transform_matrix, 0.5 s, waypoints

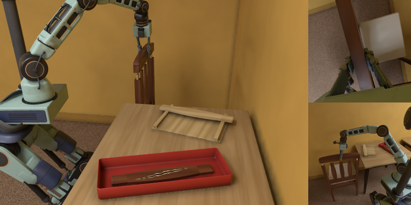R 478 457 930, 4 22 -97, 99 -16 1, 29. Base. Camera 560 -1117 1376, -2 90 -43, 100 1 -2
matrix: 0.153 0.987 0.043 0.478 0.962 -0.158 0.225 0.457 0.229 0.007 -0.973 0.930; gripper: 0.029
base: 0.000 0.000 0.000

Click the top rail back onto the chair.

matrix: 0.154 0.987 0.043 0.476 0.961 -0.160 0.224 0.460 0.228 0.007 -0.974 0.928; gripper: 0.000
